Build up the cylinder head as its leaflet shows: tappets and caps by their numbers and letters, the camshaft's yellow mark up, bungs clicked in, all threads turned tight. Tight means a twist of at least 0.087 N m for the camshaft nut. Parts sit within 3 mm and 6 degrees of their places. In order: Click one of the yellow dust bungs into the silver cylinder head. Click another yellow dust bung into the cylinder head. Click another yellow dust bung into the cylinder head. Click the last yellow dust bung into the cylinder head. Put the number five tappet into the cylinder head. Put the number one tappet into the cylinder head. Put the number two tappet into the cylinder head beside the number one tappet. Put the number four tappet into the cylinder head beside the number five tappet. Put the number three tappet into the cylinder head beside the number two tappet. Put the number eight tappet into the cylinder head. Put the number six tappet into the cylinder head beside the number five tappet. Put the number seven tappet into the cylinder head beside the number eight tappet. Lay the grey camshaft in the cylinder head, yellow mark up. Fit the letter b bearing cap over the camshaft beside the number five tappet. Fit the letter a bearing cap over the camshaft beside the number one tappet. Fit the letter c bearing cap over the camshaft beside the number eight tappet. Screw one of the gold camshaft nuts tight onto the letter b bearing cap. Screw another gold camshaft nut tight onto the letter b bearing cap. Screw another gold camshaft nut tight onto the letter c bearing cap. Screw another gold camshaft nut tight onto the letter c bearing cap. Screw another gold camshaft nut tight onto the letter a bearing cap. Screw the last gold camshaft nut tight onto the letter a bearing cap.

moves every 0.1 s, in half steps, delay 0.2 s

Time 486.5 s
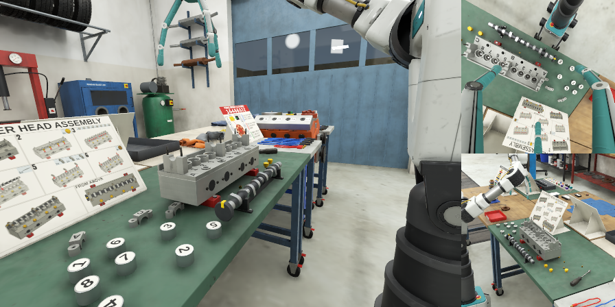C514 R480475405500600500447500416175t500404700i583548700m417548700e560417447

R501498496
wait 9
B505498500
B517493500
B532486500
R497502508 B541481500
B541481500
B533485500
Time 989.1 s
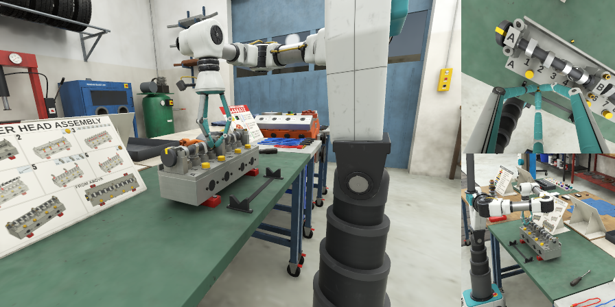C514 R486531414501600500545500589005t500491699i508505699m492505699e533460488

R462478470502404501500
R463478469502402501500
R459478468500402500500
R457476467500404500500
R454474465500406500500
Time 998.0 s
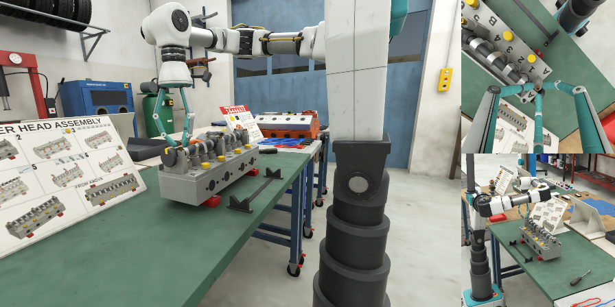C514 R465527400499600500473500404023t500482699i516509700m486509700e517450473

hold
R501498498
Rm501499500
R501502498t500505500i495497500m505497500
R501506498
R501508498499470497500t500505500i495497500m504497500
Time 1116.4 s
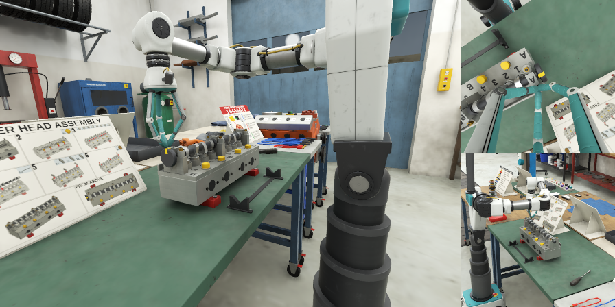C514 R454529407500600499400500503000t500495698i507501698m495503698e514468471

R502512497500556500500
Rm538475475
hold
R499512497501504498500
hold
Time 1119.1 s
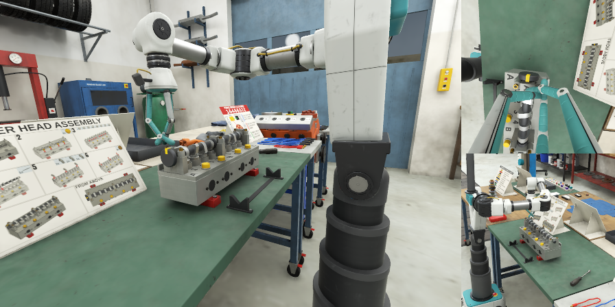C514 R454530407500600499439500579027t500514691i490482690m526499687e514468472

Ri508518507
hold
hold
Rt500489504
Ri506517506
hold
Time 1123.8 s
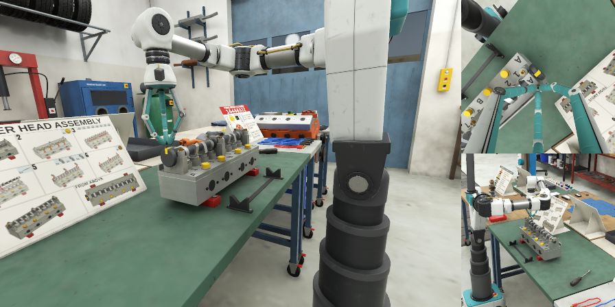C514 R454527407500600500403500524005t500491700i508504699m493504699e514467471

R501510496
R499510497
hold
hold
R499512497t500503501i496498500m503498500
R499516497
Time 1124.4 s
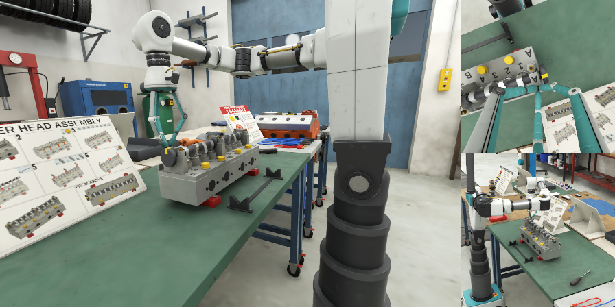C514 R454529407500600500402500479005t500492699i508504699m492505699e514467471

R497516498502502501500t500503501i496498500m503498500
Rt500504501i500499500m499500500
Ri500500499
R497518498t500502499i495497498m505497498
Rt500507497i489493496m511493496
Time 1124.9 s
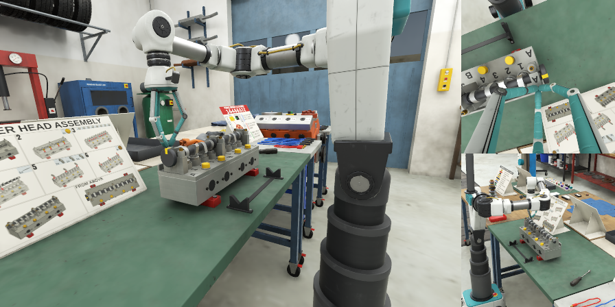C514 R454529407500600500402500480002t500494699i506504700m493504700e514467471

Rt500506497i490494496m510494496
Rt500502500i493497499m506498499
Rt500507498i488495496m512495496
Rt500508497i486494495m513495495
Rt500509497i485493495m515494495
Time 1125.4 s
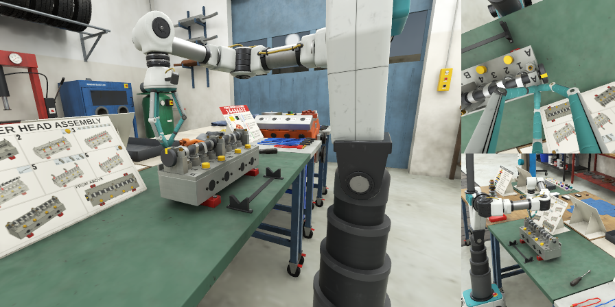C514 R454529407500600500402500480000t500495698i506502699m493502699e514467471

Rt500510496i484492494m516493494
Rt500511496i482492493m517492493
Rt500512495i481491492m519491492
Rt500513495i480490492m520491492
Rt500514494i478489490m521490491
Rt500515494i477488490m523489490
Rt500516493i476488489m524488489
Rt500517493i474487488m525488489
Rt500518492i473486487m527487487
Rt500519491i472486486m528486486
Rt500520491i471485485m529485486
Rt500522490i469484484m530485484
Rt500523490i468483483m532484484
Rt500524489i467483482m533483483
Rt500525489i466482482m534483482
Rt500526488i465481480m535482481
Rt500527487i463481479m536481480
Ri462480478m538481479
Rt500529486i461479477m539480478
R501514498501506498500i460479476m540479476
R501514498501526498500t500531485i459478475m541479476
R501514498501552498500t500531484i458477474m542478475
R501514498501570498500t500532484i457477473m543477474
R501514498501578498500
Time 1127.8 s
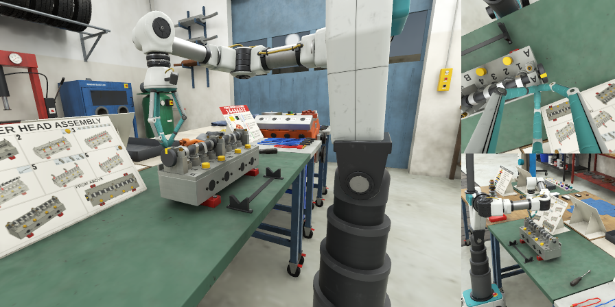C514 R454529407499600500401499487000t500495698i507501699m494502698e514467471

R501514498500580500500
R501514498500578500500i456478473
R501514498500556500500
hold
hold
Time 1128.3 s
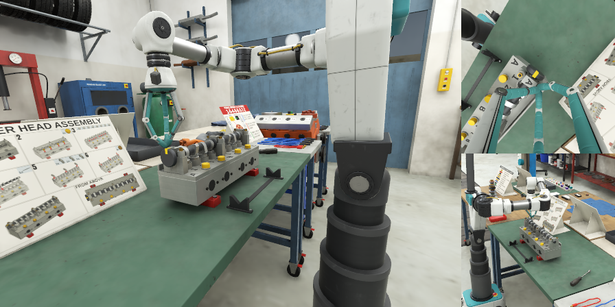C514 R454529407499600500409499540000t500498697i507499699m496505698e514468471

hold
hold
R499514497501518498500
R499514497499534497500
R499514497499548497500
R499514497501548498500
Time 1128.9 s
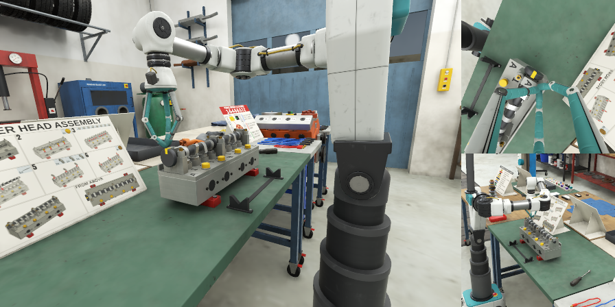C514 R454529407499600500412499548000t500498697i508499699m496505698e514468471

R499514497501536498500
hold
R499514497500508500500
hold
hold
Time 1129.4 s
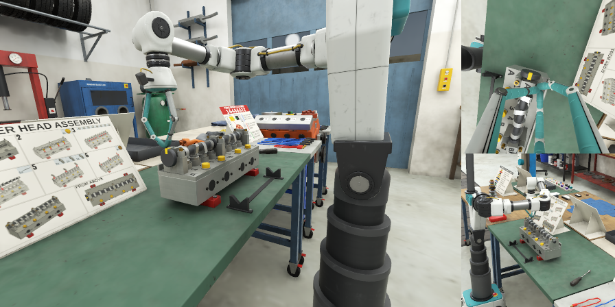C514 R454529407500600500429500570000t500498697i508498699m497506698e513468471

hold
R499514497501530498500
R499514497501560498500
R499514497501582498500
R499512497500588500500
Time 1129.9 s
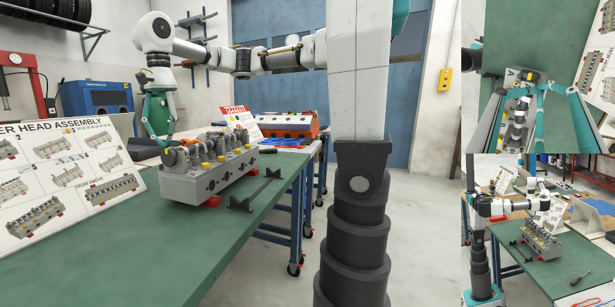C514 R454529407500600500431500573000t500498696i508498699m498507698e514468471

R498512499500590500500t500528486
R496508507502590501500t500523489i465495481m514481487
R495504516502566501500t500518491i474504488m506488493
Ri475504489
R496504517
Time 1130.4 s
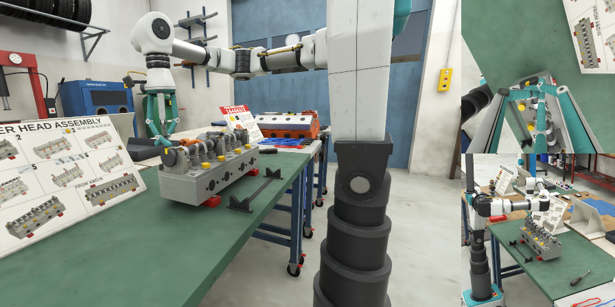C514 R454530404500600499485501599027t500508692i492477687m526493685e513469471

hold
R501498503500500500500
hold
R502498504
hold
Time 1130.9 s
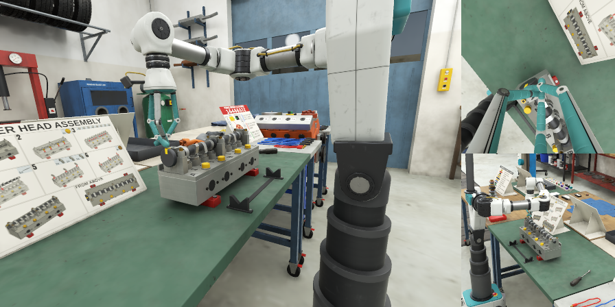C514 R454530404500600499499501600027t500508692i492477688m526493685e513470471

hold
Rt500515493i477504490m504489494
Rt500508497i485508496m496493500
Rt500501501i494513502m487498505
Rt500493504i503518507m479503510
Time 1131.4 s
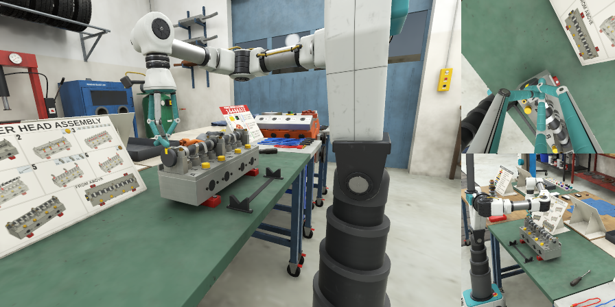C514 R454530404500600498498502600028t500510692i491477688m526494685e513470471

Rt500489505i508521508m474506511
R500504512503522499500
R499508521503552499500t500491504
R497510522504560501500
R498510518504544501500t500501500i491509499m492495503
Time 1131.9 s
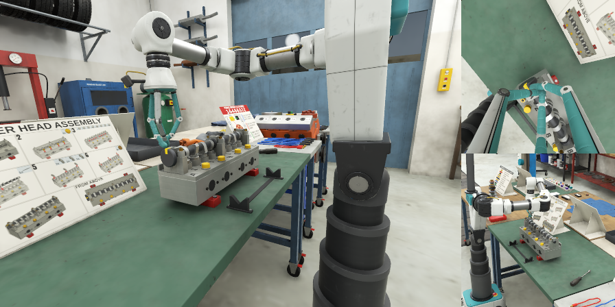C514 R454530405500600499504501600010t500504695i500486695m515501691e514469471

Rt500514494i476501490m507487494
R497512515t500526487i463494479m519480484
Rm518481484
Rt500517492i475501488m507488493
Rt500508498i488511499m492497503
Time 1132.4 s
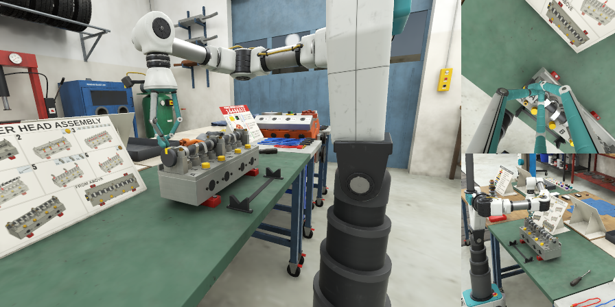C514 R454530405500600500526501597018t500504694i496480691m521495688e514469471

Rt500500502i498517504m483502508
Rt500493504i506521507m476506510
Ri504520506
Rt500503499i492513500m491498503
R498512513501522498500t500517492i475502489m508488493
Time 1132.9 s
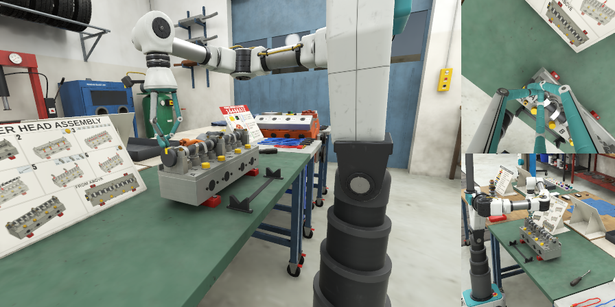C514 R454529406500600500526500596010t500501696i501483694m515498691e514469472

R498512513503550499500t500528486i463495479m519482484
R499512516503574499500
R501510517503586499500t500525488i467498482m515484487
R503508521503592499500i472502486m509488491
R505506522503592499500
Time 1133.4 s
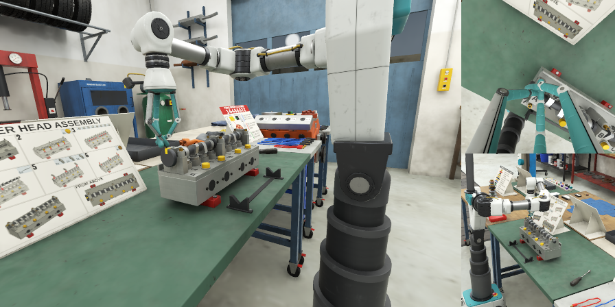C514 R453530405500600499551501586023t500505694i494477689m524493686e514470471

R507506522503592499500
R507506522503592499500
R510506521501574498500i473502487
R512506522502546497500
R513506520
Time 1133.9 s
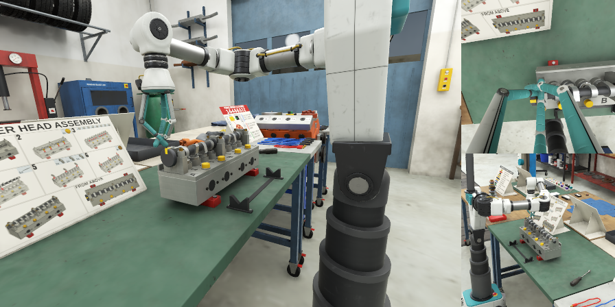C514 R452530405499600499593501537023t500506693i494477689m524493686e514470471

R513506520504508498500t500522489
hold
hold
Ri475499487m509490491
R513504520t500518492i480501490m504492495
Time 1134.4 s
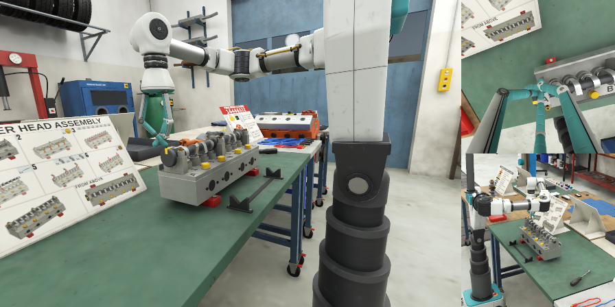C514 R452530405499600499597501525024t500505693i494477689m524493686e514470472

R513500520t500502499i496510500m487502505
R513490520t500485505i516522509m468513512
R513480520t500481506i523526511m463516513
R509474515t500481505m469512510
R504474501t500488503m479507507
R500482493i501507500m495501501
Ri498505500
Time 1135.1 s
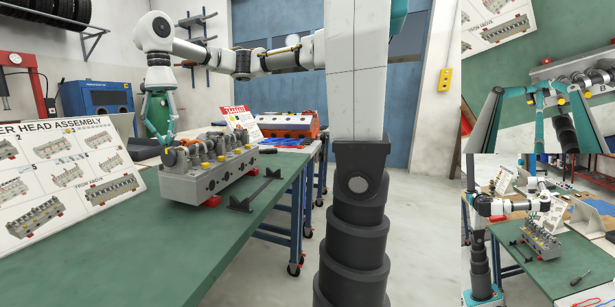C514 R454528409500600500597500524013t500487699i515500699m491507698e515469473

R499496494m499499500
hold
Rt500499500
Ri500501500
Ri499501500
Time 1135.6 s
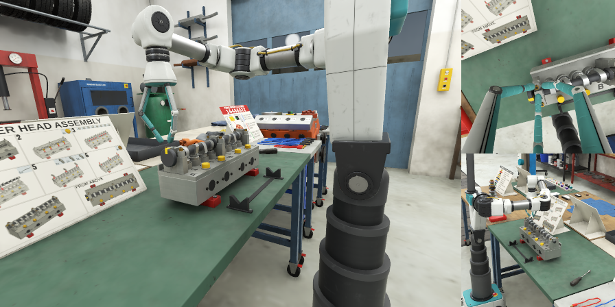C514 R454526408500600500597500524019t500485699i515507700m486508699e514468471

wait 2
R502498494500528500500
R501498491500558500500
R501498491500580500500
R500498493500580500500
R501498496500558500500
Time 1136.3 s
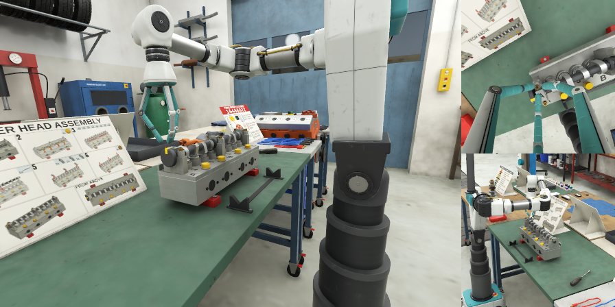C514 R454526407500600500600500505019t500484699i514508700m486508699e514468471

hold
hold
hold
hold
hold
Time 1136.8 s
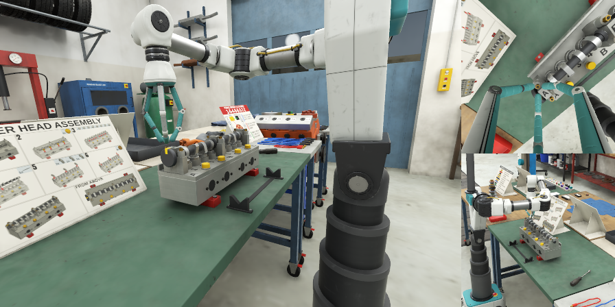C514 R454526407500600500596500473019t500484699i514508700m486508699e513468471

hold
hold
R501498496
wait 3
R499504497t500503500i497498500m502499500
R499510497t500505500i495497500m504497500
R499514497t500505500
R499514497t500509497i488493495m511493496
R501512498t500501500i499500500m501500500
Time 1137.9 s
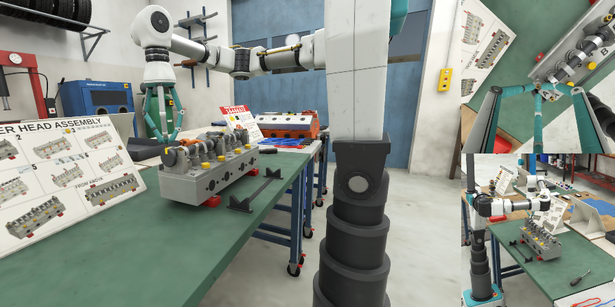C514 R454526407500600500596500473014t500487699i512506700m488507699e513468471

R501512498m499501501
R501514498
R501514496
R501516496
R501516498502500501500m498503502
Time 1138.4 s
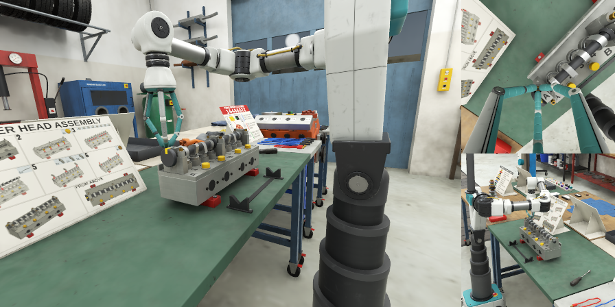C514 R454529407500600500596500473006t500490699i508505700m492504699e513470471

R501516498m496504503
hold
R500514500i499499499m494506504
Rm493506505
Rm493507505
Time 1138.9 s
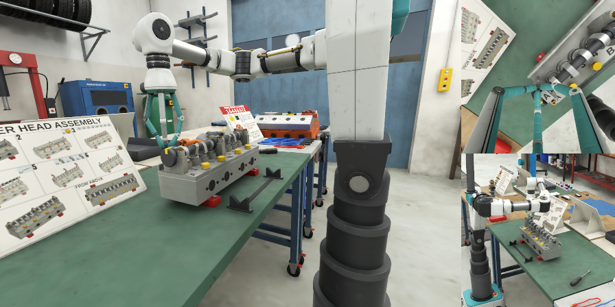C514 R454530406499600500596501473006t500489700i510506700m494502697e514471471

Rt500503500m495505504
Rt500505500i499500500m499502503
Rt500501500
Rm499501503
Rm499501503
hold
Rt500506498i494497498m500501501
Rt500515494i482490492m512494496
Rt500524489i470483485m523488489
Rt500526489i468481483m527485487
Rt500521491i472483486m524487489
hold
